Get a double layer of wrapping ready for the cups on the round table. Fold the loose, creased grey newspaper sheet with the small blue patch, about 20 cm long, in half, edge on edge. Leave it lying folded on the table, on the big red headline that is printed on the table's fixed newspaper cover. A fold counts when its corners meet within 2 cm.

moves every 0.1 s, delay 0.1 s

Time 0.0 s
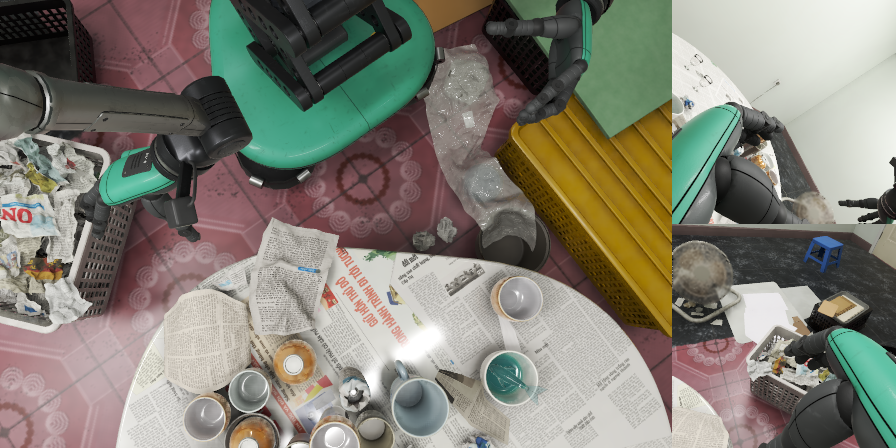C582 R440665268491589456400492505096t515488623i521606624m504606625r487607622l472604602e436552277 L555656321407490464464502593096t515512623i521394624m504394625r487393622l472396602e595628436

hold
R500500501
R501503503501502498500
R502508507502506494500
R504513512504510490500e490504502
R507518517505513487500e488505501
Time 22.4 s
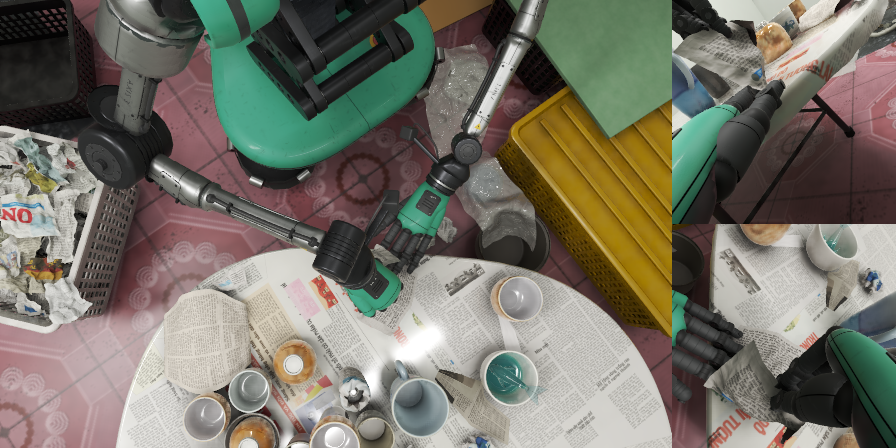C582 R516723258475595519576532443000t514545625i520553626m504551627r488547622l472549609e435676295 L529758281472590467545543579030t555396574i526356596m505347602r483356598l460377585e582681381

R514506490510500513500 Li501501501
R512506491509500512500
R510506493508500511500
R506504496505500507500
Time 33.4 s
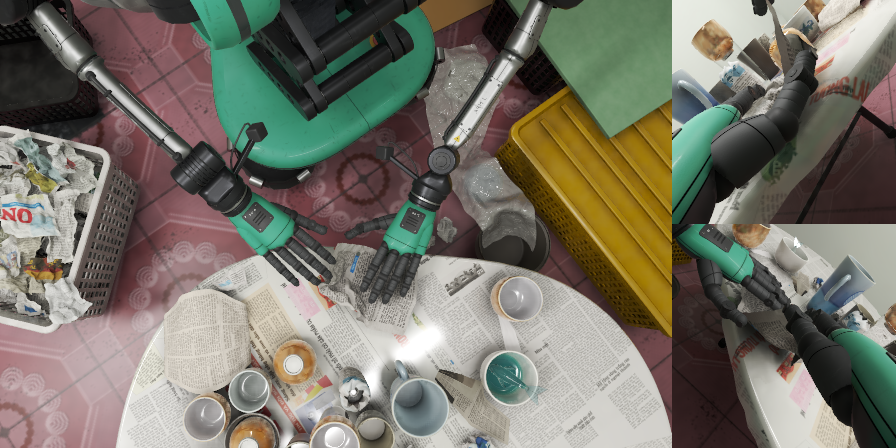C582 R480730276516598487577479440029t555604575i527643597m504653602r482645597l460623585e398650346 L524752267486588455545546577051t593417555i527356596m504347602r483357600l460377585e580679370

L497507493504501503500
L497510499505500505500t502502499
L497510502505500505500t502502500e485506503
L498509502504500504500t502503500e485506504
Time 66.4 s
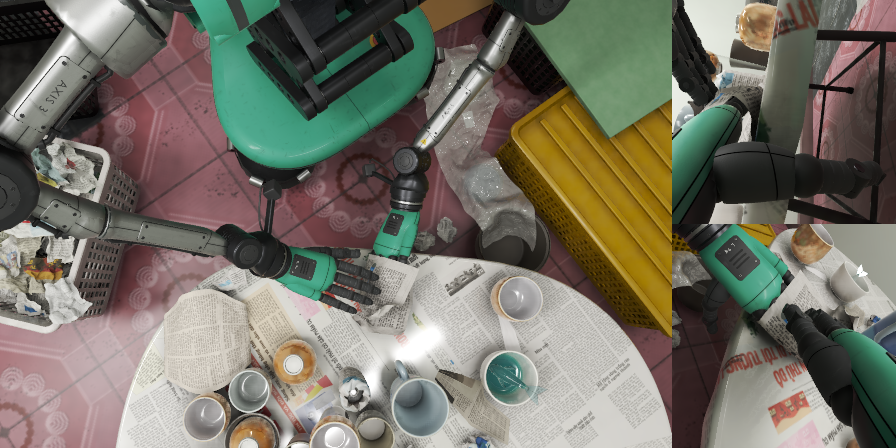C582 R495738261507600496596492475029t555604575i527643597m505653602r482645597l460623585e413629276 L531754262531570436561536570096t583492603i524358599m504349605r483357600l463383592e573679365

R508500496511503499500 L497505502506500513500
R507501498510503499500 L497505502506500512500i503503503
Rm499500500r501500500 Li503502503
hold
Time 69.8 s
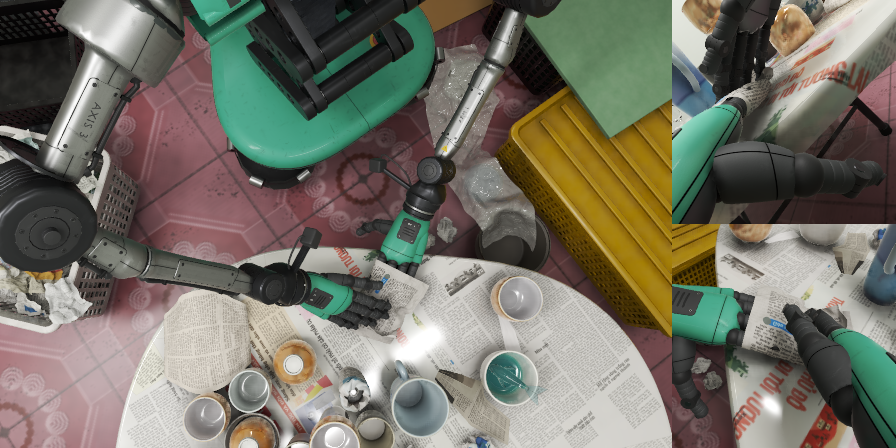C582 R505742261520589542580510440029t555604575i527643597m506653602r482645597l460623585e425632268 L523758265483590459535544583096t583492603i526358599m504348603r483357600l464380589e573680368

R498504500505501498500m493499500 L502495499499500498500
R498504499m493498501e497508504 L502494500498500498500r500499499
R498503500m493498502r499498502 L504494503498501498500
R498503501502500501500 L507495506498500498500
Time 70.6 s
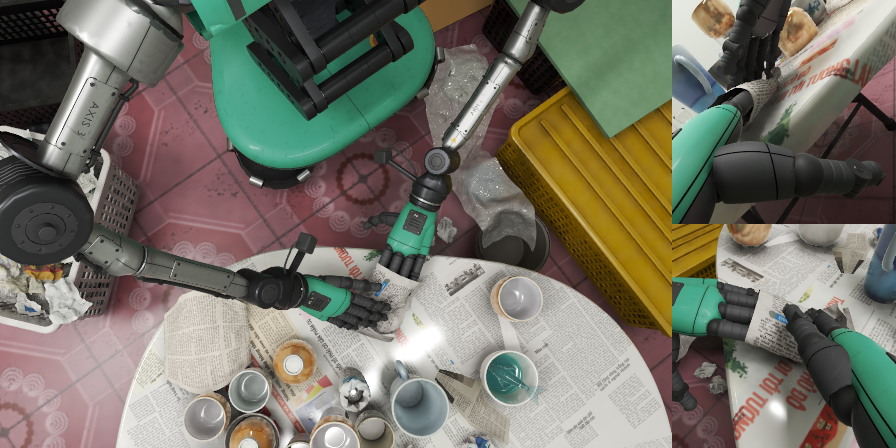C582 R505742260523587545580509440030t555604575i526644596m503653602r482646596l460623585e423635270 L528755270487589457537545582096t583492603i526359600m504349604r483357600l463383592e583677371

Rr499497503 L506500510
Rm496499502r499497503 L503500504
Rm497499502
Rr499497504
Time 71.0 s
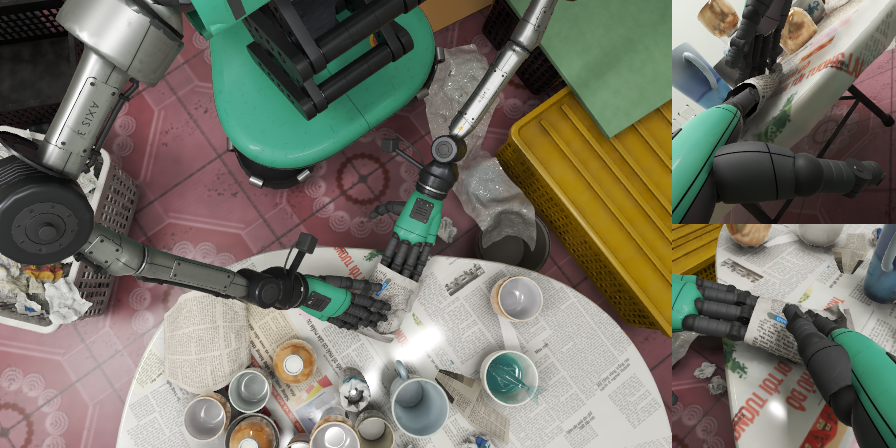C582 R505742260523587544580509440030t555604575i526644597m502654602r482646596l460623585e423635270 L530756274486589457537545582096t583492603i526359600m504349604r483357600l463383592e584678374

Rm498499501
L501500502
Rm499499500 L503501506
L507501512
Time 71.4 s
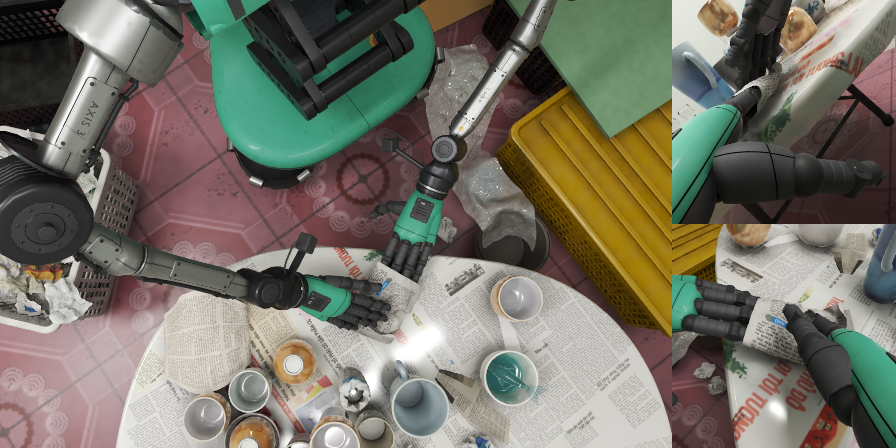C582 R505742260523587544580509440030t555604575i526644597m503653602r483646597l460623585e423635270 L530756274486589457537545582096t583492603i526359600m504349604r483357600l463383592e585678375

L510501518
Rm499499501 L512501522
Rr498496503 L511500522501501499500
Rm500499501 L511494519502501499500
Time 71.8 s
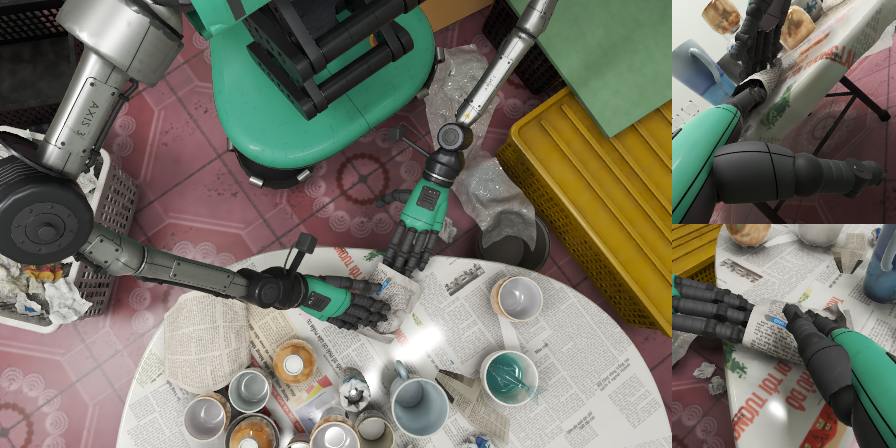C582 R505742260523587544580509440029t555604575i526644597m503653602r483646597l460623585e423635270 L534756282486589457537545582096t583492603i526359600m504349604r483357600l463383592e589677382

Rl499499500 L510487515504500498500
Rr498496504 L508481510505500497500
L505477504506500495500
Rm501500500l499500501 L503477499506500495500
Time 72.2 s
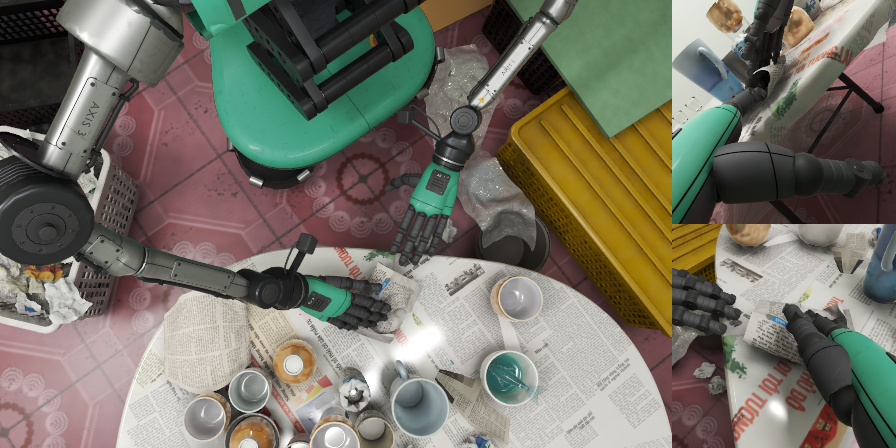C582 R505742260523587545580509440029t555604575i526644597m503653602r483645597l460622585e423635270 L538751288489592462538539584096t583492603i526359600m504349604r483357600l463383592e600667378

L502480495505500495500
Rr497496505 L500486495504501496500
Rm500501500 L499492497
Rl500499501
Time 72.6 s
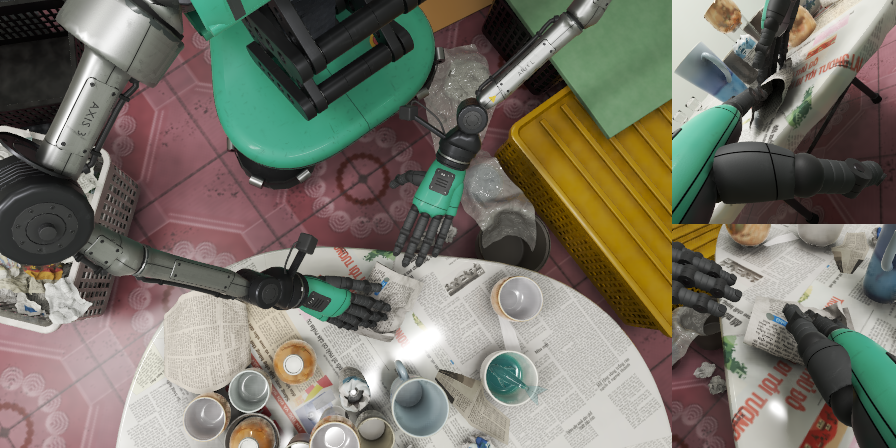C582 R505742260523587544580509440029t555604575i526644597m504653602r483645597l460623585e423635270 L539744287495595468541531586096t583492603i526359600m504349604r483357600l463383592e604658371

hold
L500500499
Rm500500499
Rr496496505
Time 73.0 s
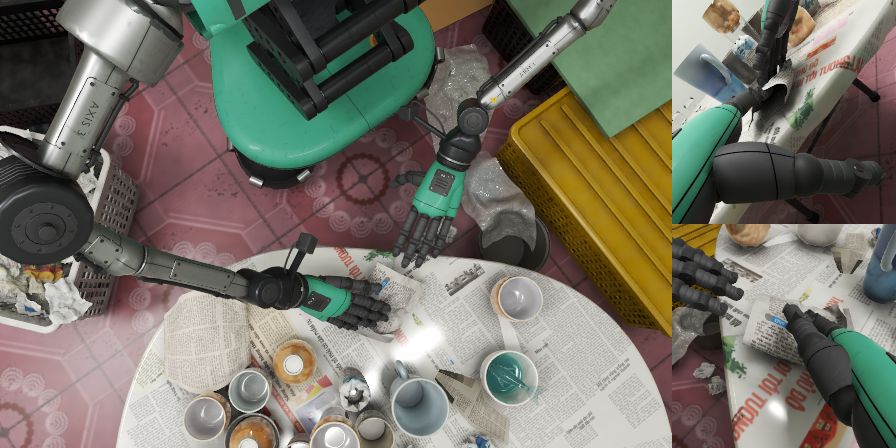C582 R505742260523587544580509440030t555604575i526644597m504654602r483645597l460623585e423635270 L539743287495595468541531586096t583492603i526359600m504349604r483357600l463383592e604658370

Rm500499500 L499499496502499504500
Rm500500501r496496504 L498497491504498510500
L497498484506497514500
Rr496497503 L495502479507497516500
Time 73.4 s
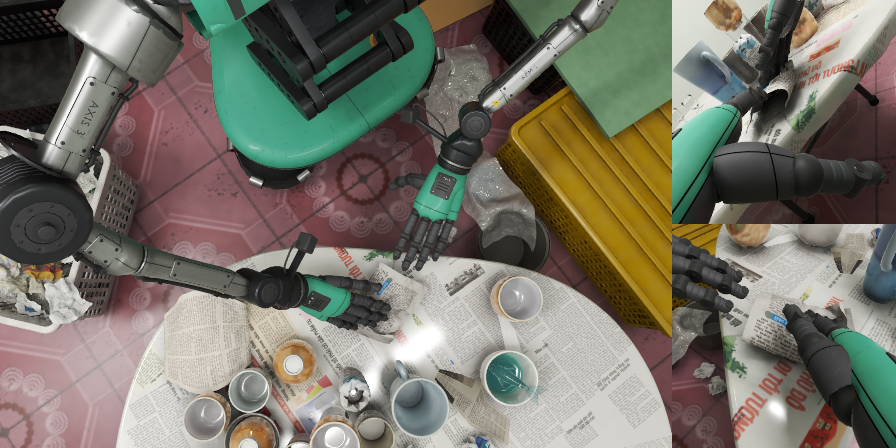C582 R505742260523587544580509440030t555604575i526644597m504653602r483645598l460622586e423635270 L538743285490595470538531587096t583492603i526359600m504349604r483357600l463383592e604658370

Rm500501499r496495504l500500499 L493507479505497515500
Rm500501498 L492513485502498513500
Rm500501498 L492515493500498508500
Rr495495505 L491514499499499503500
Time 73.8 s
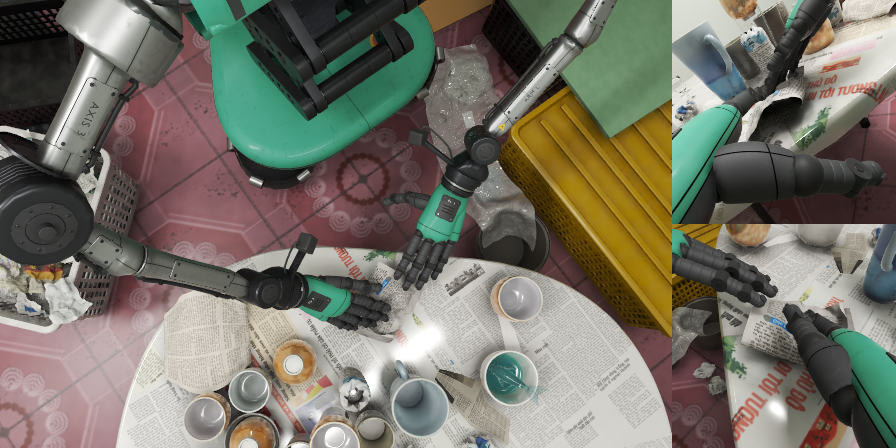C582 R505742260523587544580509440030t555604575i526644597m505654602r483645597l460622585e423635270 L534746277470592476528532590096t583492603i526359600m504349604r483357600l463383592e597665368

Rr495496504l500500501 L490511502497500498500
L490510503496501495500
Rm499502497r496496505 L490509502495501494500
L492508502495501494500
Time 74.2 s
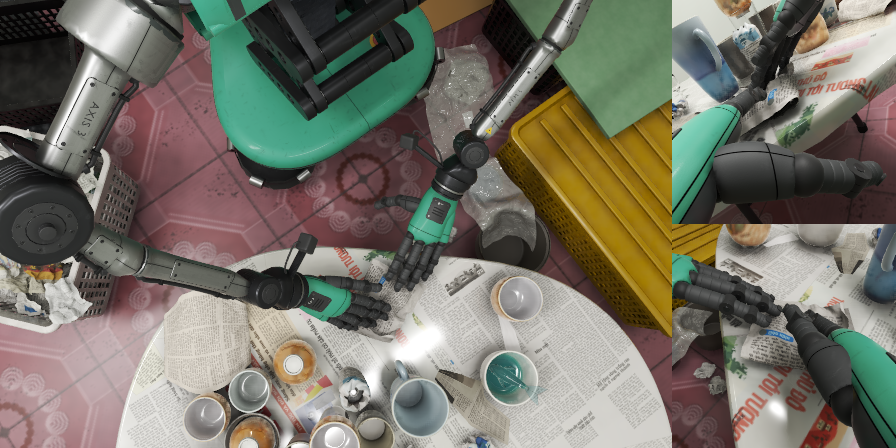C582 R505742260523587544580509440029t555604575i526644597m505653603r482645597l460623585e423635270 L531750278472592473529534589096t583492603i526359600m504349604r483357600l463383592e593670370

Rr496494506 L495507502496501495500
Rm500503494r496495505
Rm500503495 L499501500
Rm500502497
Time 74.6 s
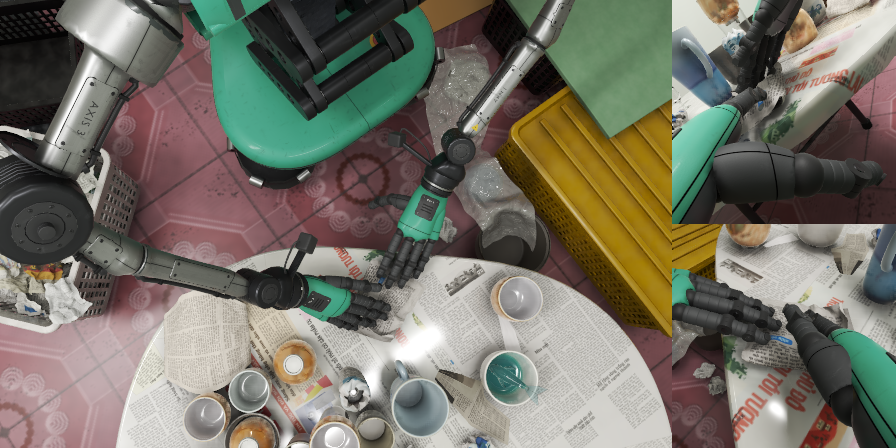C582 R505742260523587544580509440029t555604575i526644597m504652604r482645597l460623585e423635270 L529753278477592469532537587096t583492603i526359600m504349604r483357600l463383592e590674373

hold
Rm500501498 L501498499501500500500
Rm500503496l501500500 L507492499505503500500
L515486498509507499500
Rm500504495 L523481497513510497500
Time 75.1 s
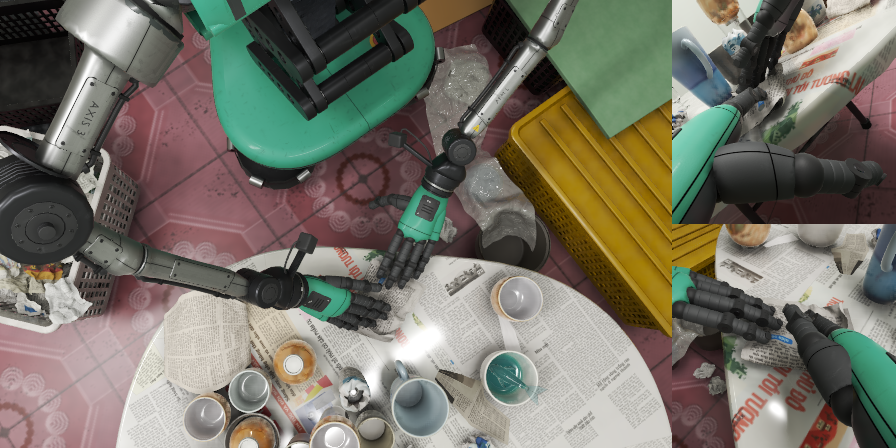C582 R505742260523587544580509440029t555604575i526644597m504652604r482645597l460623585e423635270 L530751278477593473534534588096t583492603i526359600m504349604r483357600l463383592e595666367

Rm501504494 L526480497515511496500
Rm500503496l499500500 L528480496516511495500
L528483496516511495500
Rm500501498 L528487494516511494500
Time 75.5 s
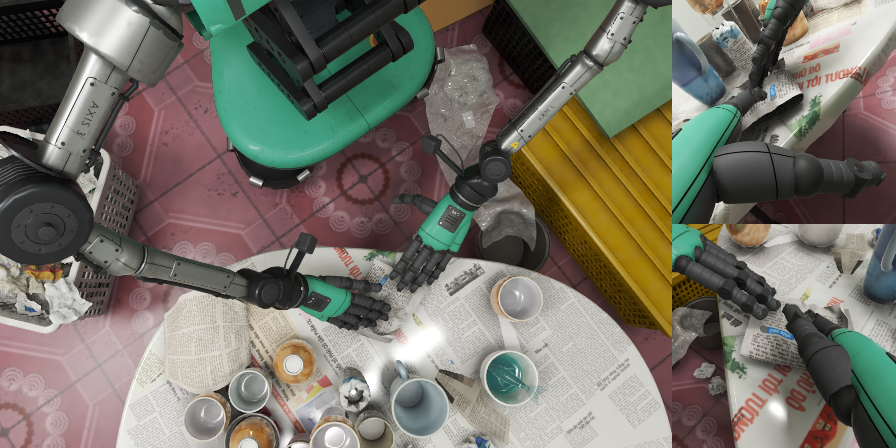C582 R505742260523587544580509440030t555604575i526644597m504653603r482645597l460623585e423635270 L540744278479598495549515586096t583492603i526359600m504349604r483357600l463383592e600640347

L527491493515510493500
Rr496496505 L523495493513509493500e476474474
L519497494510507494500e481488484
Rm500503496 L511500497506504496500e489496492
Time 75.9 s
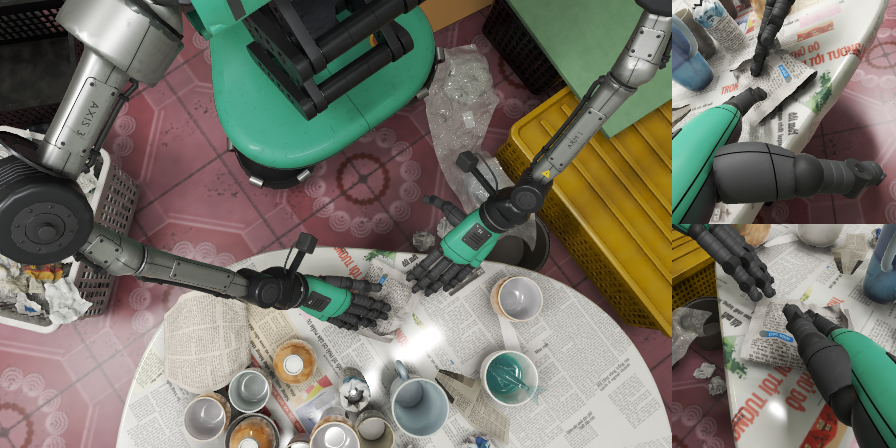C582 R505742260523587544580509440029t555604575i526644597m505652604r482645598l460623585e423635270 L551741277488598516560495580096t583492603i526359600m504349604r483357600l463383592e591628337

Rm499503495 Le494498496
Rm499504494r496497503 L500501500
Rm499503495
Rm500503495
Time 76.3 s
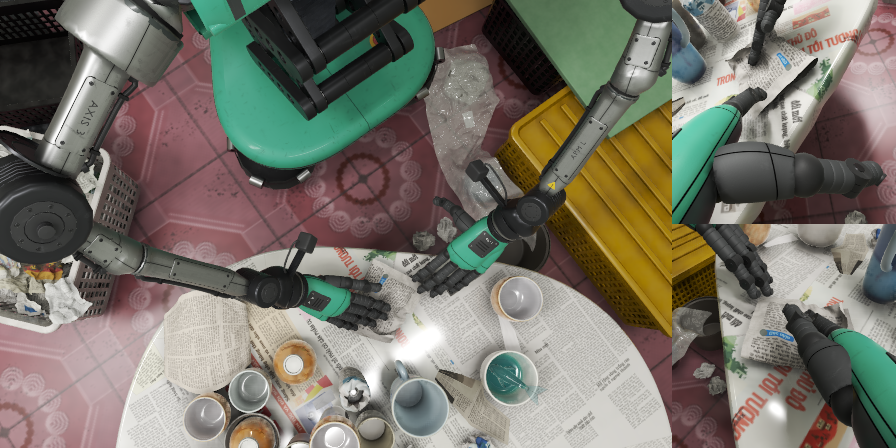C582 R505742260523587544580509440029t555604575i526644597m504653603r482645598l460623585e423635270 L553741276491598519562490578096t583492603i526359600m504349604r483357600l463383592e590628336

Rm500503494
Rm500504493
Rm500503495r495496503 L502505500
Rm500502498l501499500 L504509500e501511502
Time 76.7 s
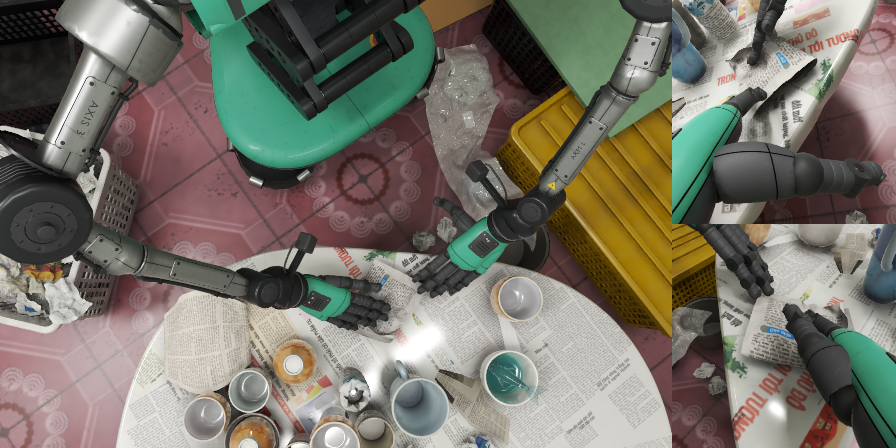C582 R505742260523587544580509440030t555604575i526644597m504654601r482645597l460623585e423635270 L553742276491598519562490578096t583492603i526359600m504349604r483357600l463383592e590628336

Rr496495504 L503512500e501514503
L501510500e501512503
Rr496494506l500500501 L499506501e500508502
Rm500499500r496496505l500499502 L498502502e501503502
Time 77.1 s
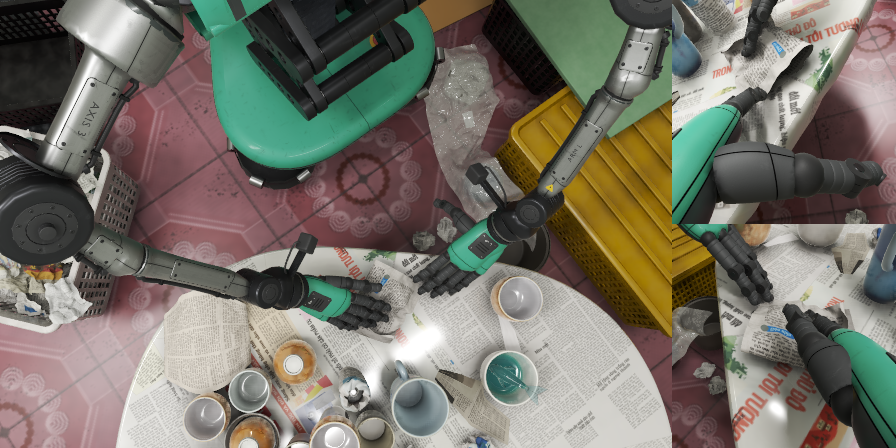C582 R505742260523587544580509440031t555604575i526644597m504655600r482645597l461623585e423635270 L554745276491598519562491578096t583492603i526359600m505347603r483357600l463383592e590633337

Rl500500501 L495501503501500499500e500501500
Rm500498501r496494506 L491502504
Rm500499501r496495505l499500500 L489502506
L489501507
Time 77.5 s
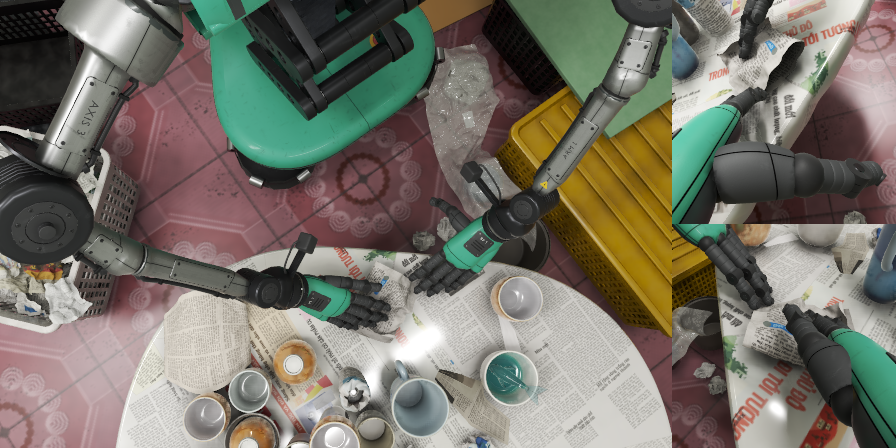C582 R505742260523587544580509440030t555604575i526644597m504653601r482645597l460623585e423635270 L551745277491598519562491578096t583492603i526359600m504347602r483357599l463383592e590633337

Rr496495505 L489501506
L490501505e499500499
L492501504
L494501503
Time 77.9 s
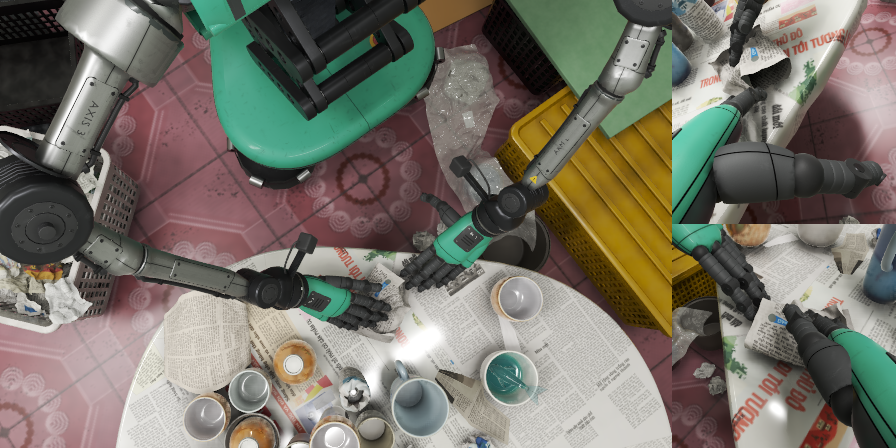C582 R505742260523587544580509440030t555604575i526644597m504653602r482645597l460623585e423635270 L547745279491598519561491578096t583492603i526359600m503347602r483357599l463383592e591632337

hold
L498501501
Lr501500500
Lr501500499
hold
R500506503499501503500m500501500r496495506 L499502501r499500500
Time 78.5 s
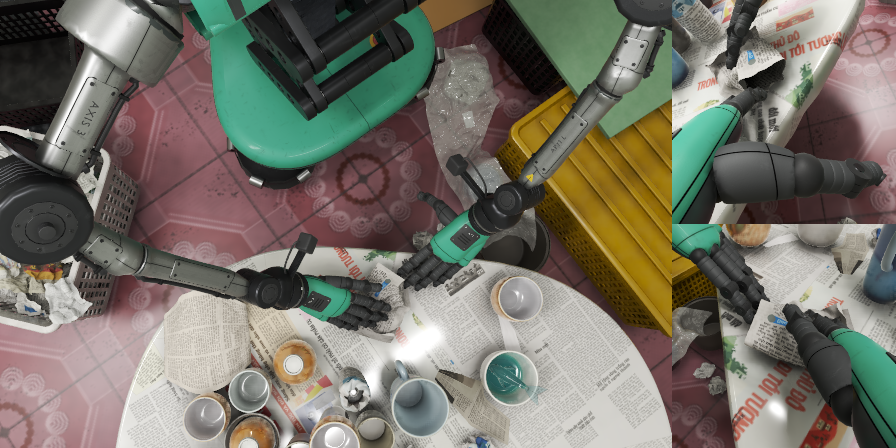C582 R505742260523587544580509440029t555604575i526644597m504653602r482645597l460623585e423635270 L547745279491598519562491578096t583492603i526359600m504347602r483357599l463383592e591632337

R502509505493504506500 L498502501r499501501
R505513507488508506500 L497503501e499504500
R507516507486510504500i500499500r496496504e512506494 L497503501r500500501
R507518508486511501500r496496504e511515498 L497503501r500501502
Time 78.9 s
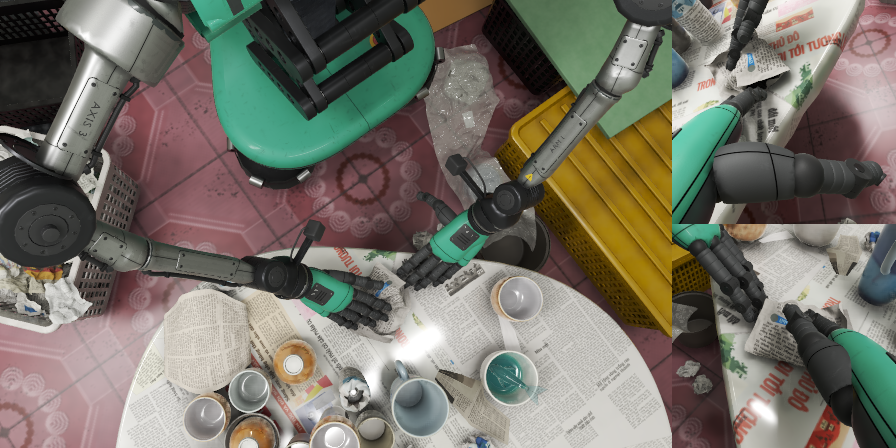C582 R506745261522593530575504434030t555604575i526644597m505654602r482644598l460623585e424636269 L546745279491598518561491578096t583492603i526359600m503347602r483358599l463383592e591633338

R507519506486510500500i501499499r496496504e511520501 L497502500r501502502
R506520505485509499500l501499501e512524503 Lr501502502
R504521503484506499500m499500499r496495504 Lr501501500
R503521500484504499500i500498503r496496503l502498502
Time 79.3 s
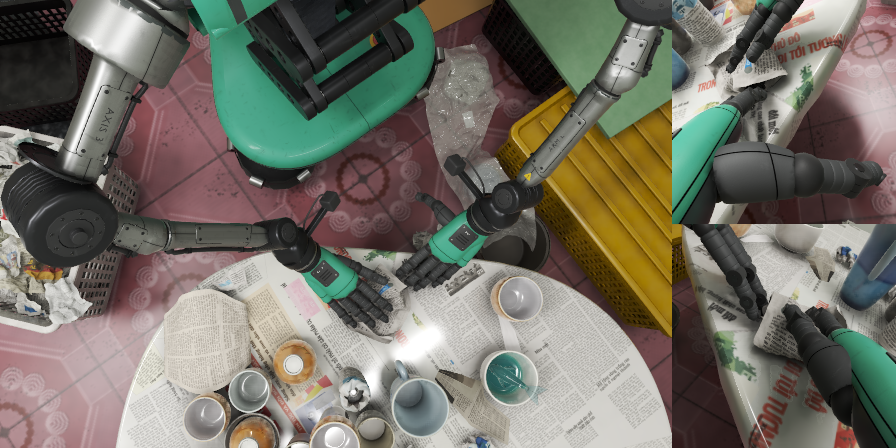C582 R509751262528596504565484425030t555604575i527644595m505654602r482645598l459624584e428644270 L546745279491598518561492579096t583492603i526359600m503347602r483358601l463383592e591633338

R502520499484503500500i500497504m499500499r496495504 Lr500499499
R501519498484502500500l502498503 Lr500500501
R500519497486502500500i501499503m499500500r497496504l502498503 Lr500502502
R500517497488501501500t501500500r498497503 Lr499501501
